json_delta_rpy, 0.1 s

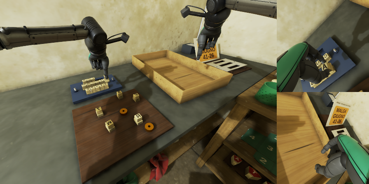R 792 -257 163, -1 -2 -100, 92 -40 0, 20, tips 16 22 124, 15 71 126, 7 43 74, -10 41 66, -22 39 60. L 725 189 91, -2 1 -100, -90 -43 1, 7, tips 15 -30 124, 17 -60 126, 6 -45 63, -10 -43 56, -22 -41 51. Base. Head 3 14. Camera 262 5 328, 81 5 -59, 5 -100 -2

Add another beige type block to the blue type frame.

{"left": {"position": {"x": 14.0, "y": 15.7, "z": -1.3}, "rotation": {"roll": 0.0, "pitch": -0.3, "yaw": 1.8}, "grip": 0.00}}
